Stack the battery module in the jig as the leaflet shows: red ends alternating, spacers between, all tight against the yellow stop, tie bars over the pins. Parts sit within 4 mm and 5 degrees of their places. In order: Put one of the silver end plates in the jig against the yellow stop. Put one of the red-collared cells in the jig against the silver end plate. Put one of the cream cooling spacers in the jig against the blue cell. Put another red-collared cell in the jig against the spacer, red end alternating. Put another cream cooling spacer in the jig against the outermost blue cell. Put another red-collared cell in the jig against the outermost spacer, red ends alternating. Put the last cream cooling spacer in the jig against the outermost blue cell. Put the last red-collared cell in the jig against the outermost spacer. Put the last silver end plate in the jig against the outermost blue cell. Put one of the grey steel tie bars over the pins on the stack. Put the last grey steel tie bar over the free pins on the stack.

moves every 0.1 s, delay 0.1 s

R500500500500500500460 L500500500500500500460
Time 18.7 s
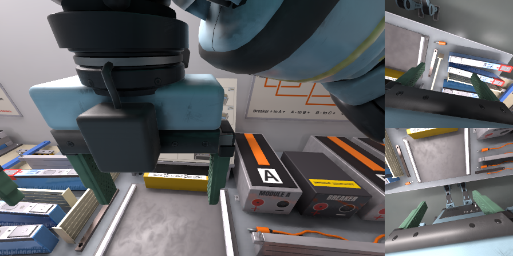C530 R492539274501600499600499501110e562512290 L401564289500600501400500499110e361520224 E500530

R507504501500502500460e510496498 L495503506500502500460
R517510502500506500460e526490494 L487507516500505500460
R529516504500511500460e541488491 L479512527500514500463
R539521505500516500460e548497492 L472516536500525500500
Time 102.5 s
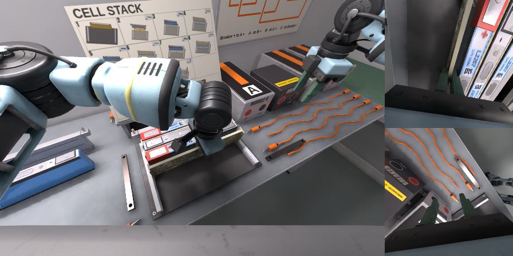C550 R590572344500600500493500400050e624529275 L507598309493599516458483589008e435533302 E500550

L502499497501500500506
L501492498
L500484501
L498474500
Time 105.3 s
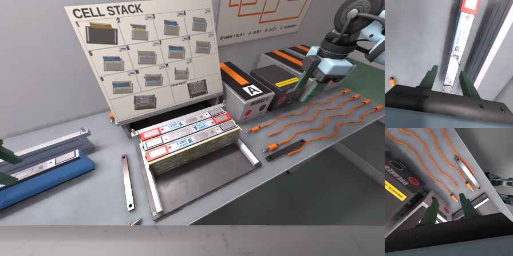C550 R590572344500600500493500400050e624528275 L384587285500600500450500587052e354543216 E500550

L485515498
L494510500
L498503500
hold
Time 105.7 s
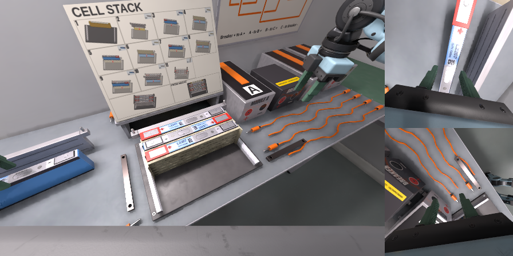C550 R590572344500600500493500400050e624528275 L378592284500600500451500587052e355545211 E500550

hold
hold
L501510501500499500500
L501519501
L500521501500499500500
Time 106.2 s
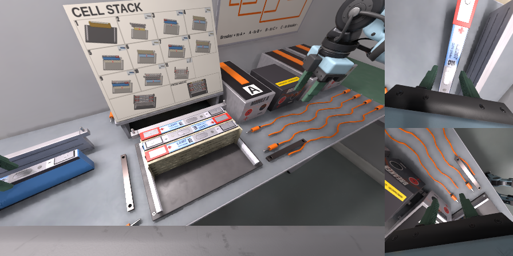C550 R590572344500600500493500400050e624528275 L378594284500600500450500586052e355545211 E500550

L500517500
L500510500
hold
L500501500
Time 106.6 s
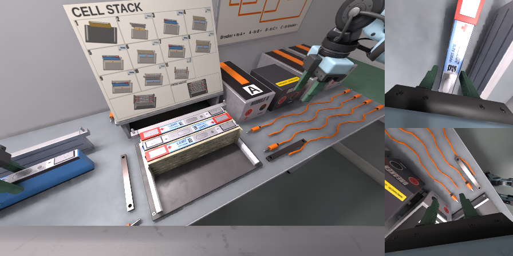C550 R590572344500600500493500400050e624528275 L378600284500600500449500586052e355545211 E500550

L500500500500500500460
L500500500500500500460
L500500500500500500460
L500500500500500500466
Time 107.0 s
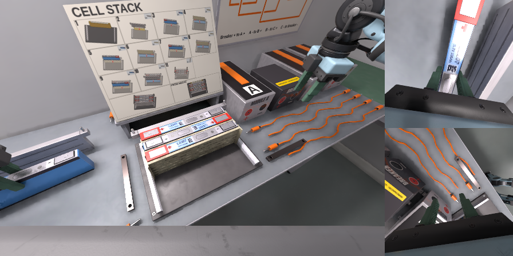C550 R590572344500600500493500400050e624528275 L378600284500600500449500586032e355545211 E500550

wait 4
L500487499
L501473500
L504454503
L511436503
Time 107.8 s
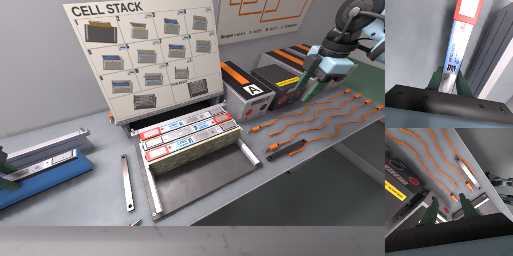C550 R591572344500600500493500400050e624528275 L378599283500600499449501586032e355544210 E500550

L522436503
L533447504
L543462505
L548471506501502500500e502487535
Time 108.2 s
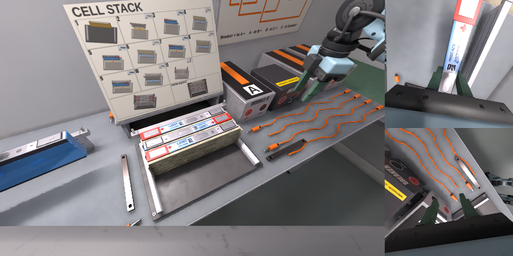C550 R591572344500600500493500400050e624528275 L387575285500600499449501586032e355542218 E500550

L551478505501505500500e505484537
Re501497499 L552482505500511500500e507482539
L547487504499520499500e509485538
L541488504499528499500e512484537
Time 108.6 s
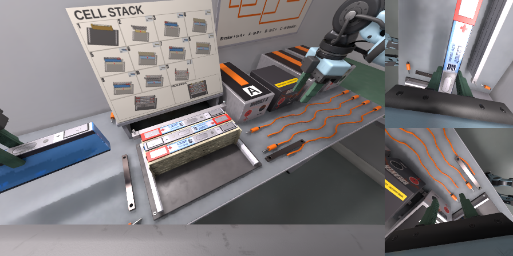C550 R591573345500600500493500400050e624529275 L408570288500600499455501589032e356538235 E500550

L536490503499530500500e513485535
L534490503499530500500e515484534
L532491503498530500500
L531491503498530500500
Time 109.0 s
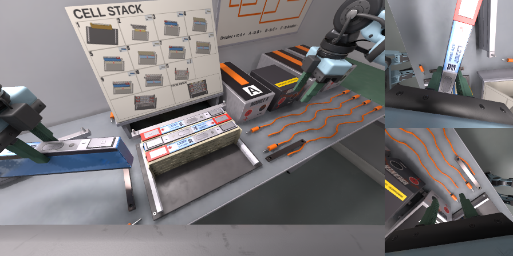C550 R590573344500600500493500400050e624529275 L424568289500600497498503600032e361532249 E500550

L530492502498530500500
L528492502498530500500
L527492502498530501500e521488528
L527492503499530501500
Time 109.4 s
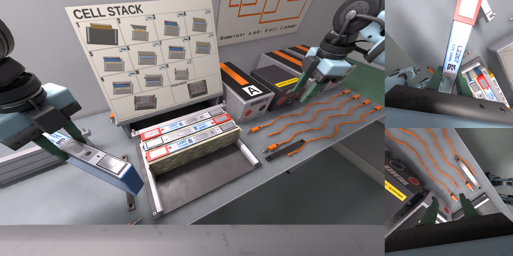C550 R591573344500600500493500400050e624529275 L436567290498600494544506590032e369529263 E500550

L527492502499530501500
L527492502499529502500
L527492502499529502500e527491525
L526492503499530502500e526490522
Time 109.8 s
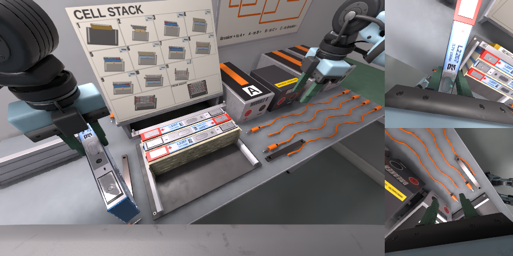C550 R591573345500600500493500400050e624529275 L448566291493600494579509560032e379526275 E500550

L526492502499530502500e526487519
L526491503500529502500e527482516
L527493503500529502500e528486516
L528492503501530502500e527486514
